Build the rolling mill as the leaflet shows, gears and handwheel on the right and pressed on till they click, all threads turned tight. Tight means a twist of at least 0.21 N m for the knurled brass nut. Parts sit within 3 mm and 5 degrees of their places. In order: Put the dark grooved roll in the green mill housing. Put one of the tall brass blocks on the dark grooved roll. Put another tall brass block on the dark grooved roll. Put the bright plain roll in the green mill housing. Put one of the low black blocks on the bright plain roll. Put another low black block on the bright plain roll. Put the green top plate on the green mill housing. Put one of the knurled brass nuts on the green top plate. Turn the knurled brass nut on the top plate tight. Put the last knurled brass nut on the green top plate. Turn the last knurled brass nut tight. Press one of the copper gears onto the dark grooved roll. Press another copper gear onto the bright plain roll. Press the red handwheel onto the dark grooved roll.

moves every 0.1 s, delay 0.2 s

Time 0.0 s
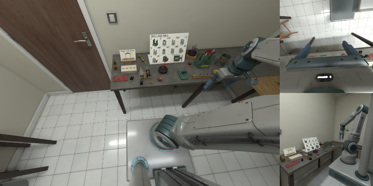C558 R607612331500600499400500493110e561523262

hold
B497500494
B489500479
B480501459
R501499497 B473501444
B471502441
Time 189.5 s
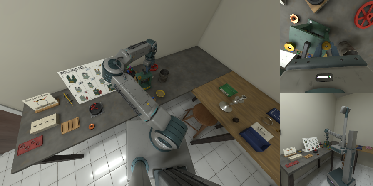C558 R518652406500600500559500581027e467581334

hold
hold
R498503499500501500500
R498502500
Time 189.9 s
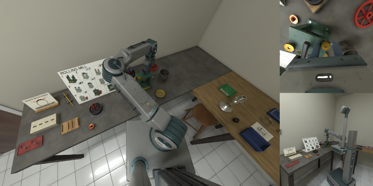C558 R518652406500600500560500580042e467582334

R498499499
R498493499500499500500
R498483499501493499500
R498474499503487499500e498486490
R497466499505477498500e497481484
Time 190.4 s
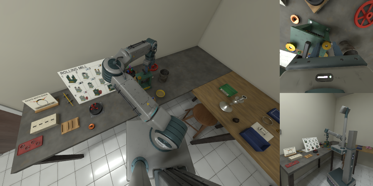C558 R518650405500600500558500581042e467581333

R495460498506469496518e497475479
R495457497506462494500e498471475
R494457497506458492500e499470472
R494457497506457491500e500471471
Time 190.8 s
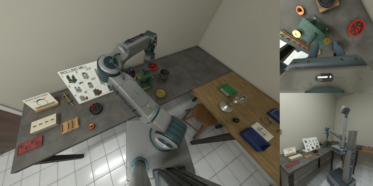C558 R516633405504599509518490598060e466570324

R494457497506457490500e502471470
R495458497506457488500e503472470
R494460497505457486500e505474470
R492469496504457485500e504478469
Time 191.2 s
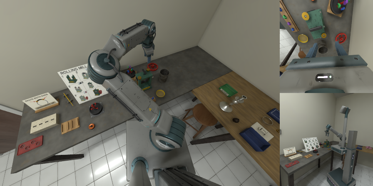C558 R514615403509597522455484588060e467557312

R490482494503458484500e502482469
R487500492503459482500e499486468
R485515491503459481500e497490468
R483527489502459480500e496494469
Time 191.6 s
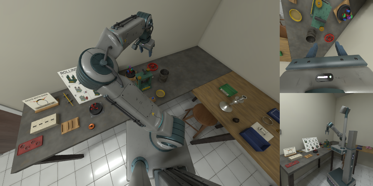C558 R509607401514593534411497545060e468549299

R482533488502460479500
R481535488502461477500
R481536488501462476500
R481536488500462474500
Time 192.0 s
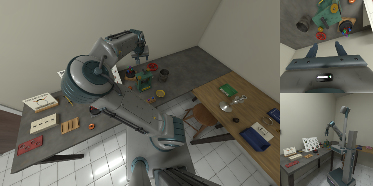C558 R503618397518588545402522496060e467547289

R481536488500463474500
R481535487500464473500
R481535487499465471500
R481535487499466470500
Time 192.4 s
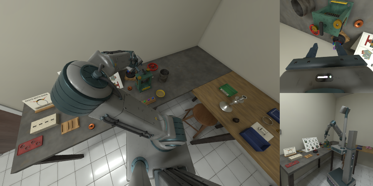C558 R494635391522579557439557445060e468545282

R481535487499467469500
R482535487498469468500
R481536488498470467500
R481536487497471467500
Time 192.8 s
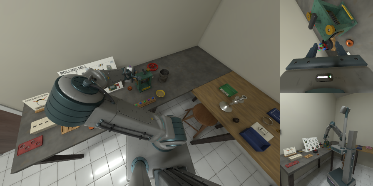C558 R486650386527569567501569428060e458555277

R482536487496472466500
R482535487496473464500
R482536487497474464500
R483535489497476465500
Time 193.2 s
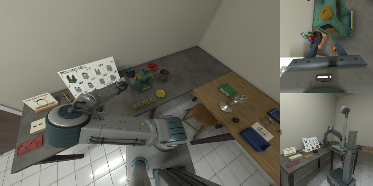C558 R479665381530559575561549437060e445579266

R486534492496479468500
R491530497497485474500
R495525501498490481500
R498518504499494490500
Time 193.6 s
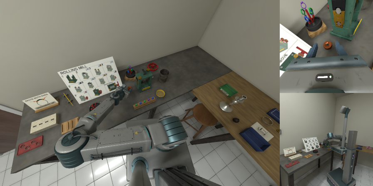C558 R473677378531550581590513457060e441600256

R500512505499497496500
R501505504
hold
R500500500
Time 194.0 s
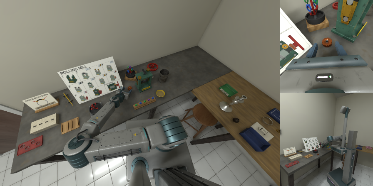C558 R472684379532547582593500464060e440612254

hold
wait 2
R502501503
R504502507
R506505511
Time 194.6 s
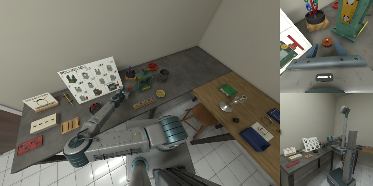C558 R472684380531547582593500464060e440613255

R506507513
R507509514
R506511513
R504510510
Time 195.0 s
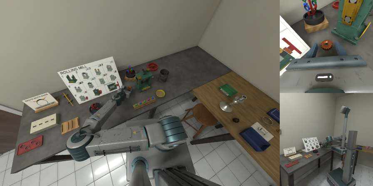C558 R475687385532547582593500464060e439615261

R502507507
R502503504
R501501501
hold
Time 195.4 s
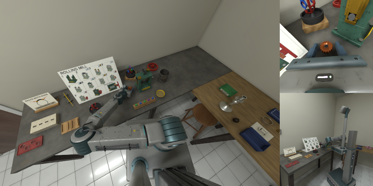C558 R476690388532547582593500464060e438619265

R500500499500500500460
R500500500500500500460
R500500500500500500460
R500500500500500500490
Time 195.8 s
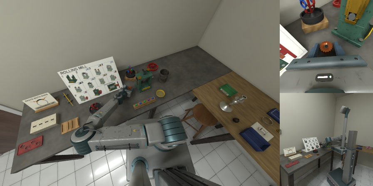C558 R476690388532547582593500464042e438619264

R500500500500500500490
R500500500500500500490
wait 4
R500496500
R501490501499500501500
R502480501497501503500
R504470502495502506500
R505459503492503509500
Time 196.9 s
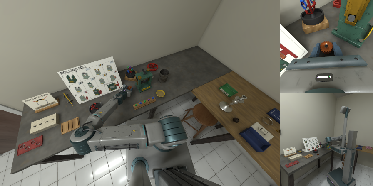C558 R477688388531548582593500464042e438612266

R508452503489504511500
R509449504487505512500
R509450504486505513500
R508448504485506513500e567407536
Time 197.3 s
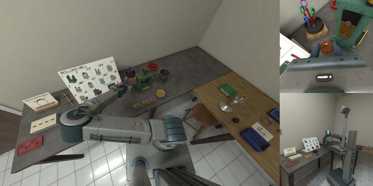C558 R478673389528560575591507460042e443585276

R508445504484507513500e576419529
R508443503483508513500
R510440503483509513500
R513443505483509513500
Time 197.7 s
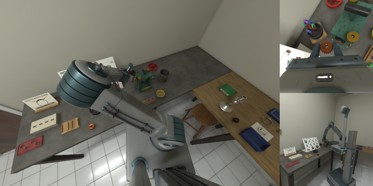C558 R482650390520581555584514448042e477540293

R517449507482510512500
R523460512481510511500
R530472517480510511500e519503531
R538484522480510510500
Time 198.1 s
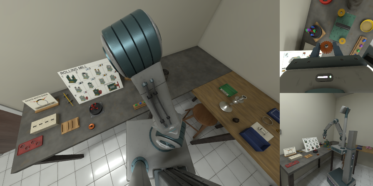C558 R487630392511594533575514435042e497529298

R545494526480511509500
R549501528480511508500
R548506527480511507500
R543514524480510506500
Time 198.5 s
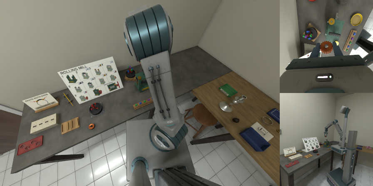C558 R505622402498600501561502421042e505536320

R537524520479510506500
R531535516479510505500e521554558
R525546512479510504500e522561553
R520551508480509503500e524564546
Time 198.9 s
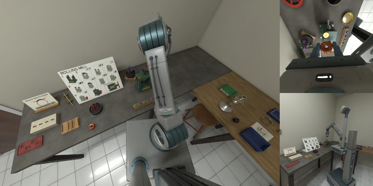C558 R523629411487595472550482415042e514555346

R517552505481508502500
R516547502485507502500
R512540499489505501500
R508529496493503501500
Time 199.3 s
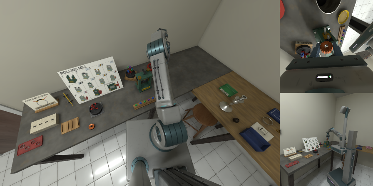C558 R531650414478583449541460418042e524581362

R504518495
R503509497
R501503498
hold
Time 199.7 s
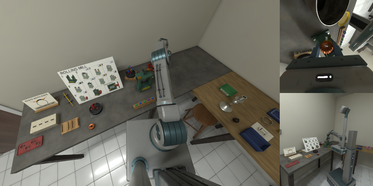C558 R534661413475578443538453420042e527588365

hold
hold
R501503498
R502508496
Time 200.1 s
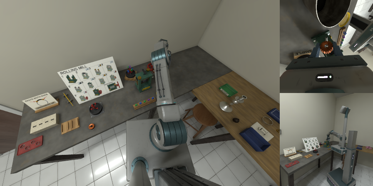C558 R534662412475578443538454420042e527588365

R503514492499500500500
R503519489
R504522488e494502500
R504520489500501500500e494502500
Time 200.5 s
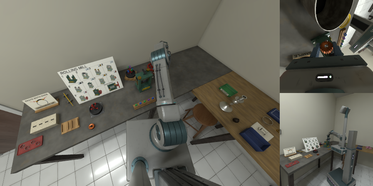C558 R535668409475578442538453420042e526588365

R502515492
R499509494
R496505496
R495501497
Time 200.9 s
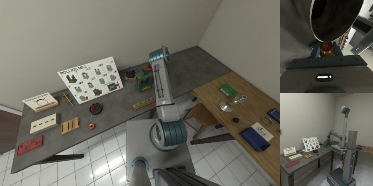C558 R536674406475578442537453420042e524589365

R495500497
R496499498
hold
hold
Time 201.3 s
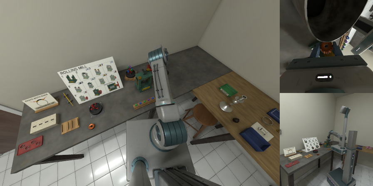C558 R534675405475578443537453420042e523588364

hold
R498499499
R495499497
R491499495
R488499494
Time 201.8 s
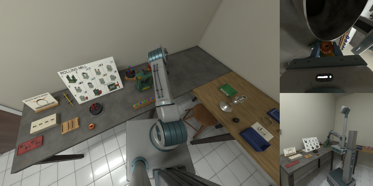C558 R534675404475578443537453420042e523588364

R487499494
R487499494
R489499494
R491499495
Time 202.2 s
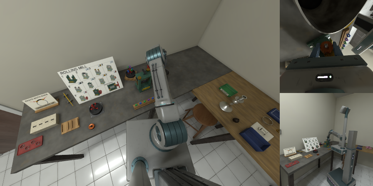C558 R529675402475578443537453420042e519584362

R493499496
R492499497
hold
R492499497
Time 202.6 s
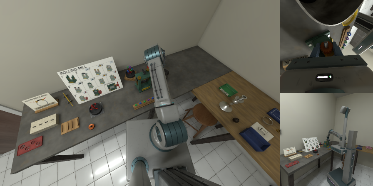C558 R526675401475578443537453420042e517583361

hold
R492499496
R492499496499500502500
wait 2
R493499497
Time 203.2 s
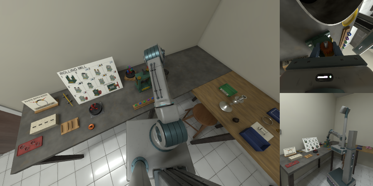C558 R526675401476578443537453420043e517583361

R495499498
R497499499
R500499500
R502499501
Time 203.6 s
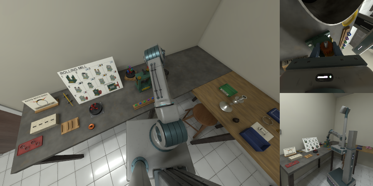C558 R526675401476578443537453420042e517583362

R503499501
R503499501
R503499501
R503499501500500500500
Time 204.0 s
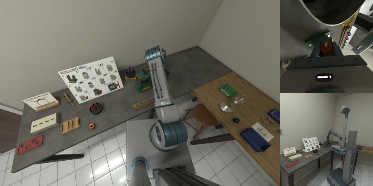C558 R527675401475578442537453420042e519584362

R503499501
hold
hold
R503499501500500499511
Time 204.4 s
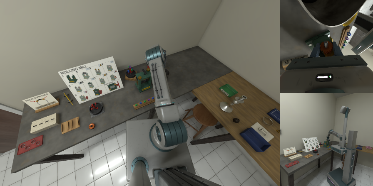C558 R528675401474577442538453420042e519584363

hold
R502499501500500500500
R499500500
R498499500
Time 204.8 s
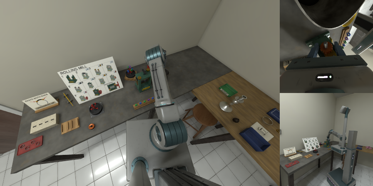C558 R528675402475578442537453420053e519584362

R500497502
R502491505e499500500
R503484508500502499500e500499500
R503474509499505498500
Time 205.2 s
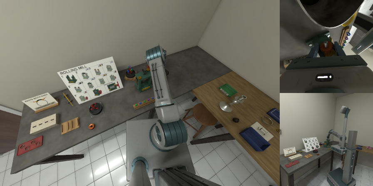C558 R528673403475578442537453420053e519585363

R504463509498509496500
R504451507497513493507
R502443503496517491500
R500439501495520490500e499473488
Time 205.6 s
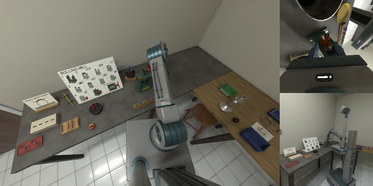C558 R529659406472578443525449418058e521579361

R498439499494521490500e498474487
R493444495494521490500e499471485
R487453488494521490500e498466480
R477466478493522490500
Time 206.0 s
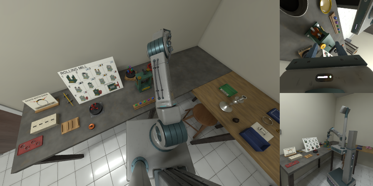C558 R529637406468578446496442419060e521571357

R467479469492522491500
R459490463492522491500
R455496458492521491500e470468462
R454499456492521491500e471471460
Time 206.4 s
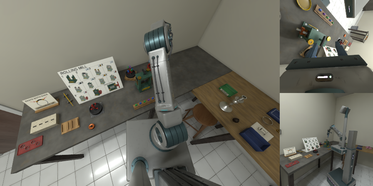C558 R516624395462578450459437434060e513552343

R453500455492522491500e475473458
R453501456491522491500e480475458
R454502456490521491500e484478460
R454507457490521492500e486482463
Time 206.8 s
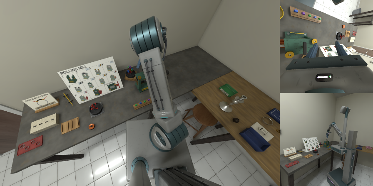C558 R496623376457577453434438459060e503540325

R455513458490521492500e488486466
R456519459490521492500e488490470
R458525460490521492500e487494475
R459529461489522493500e485498480
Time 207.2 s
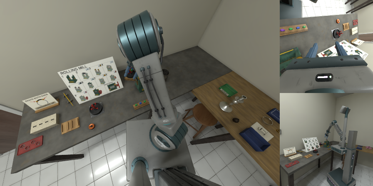C558 R476628358452576456418443490060e497534311

R459530462489522493500e483501483
R459531462489521493500e481503484
R458531461489520493500e480505485
R458531461488521493500e479508486
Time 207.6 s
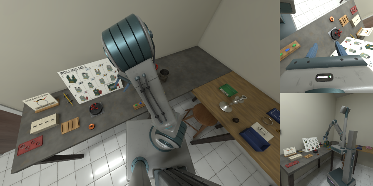C558 R459641342447575460415453525060e490534303

R459531461488521494500e477510486
R459531461488521494500e476512486
R459531461488521494500e474514486
R459531461487521495500e473516486
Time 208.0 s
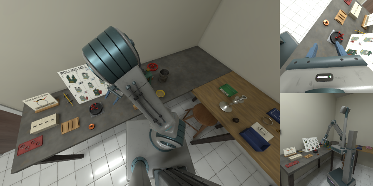C558 R441655326443574464424469557060e480538297

R459531461487520495500e472519486
R459531463487519495500e472521485
R460531465488518496500
R465530469490516497500
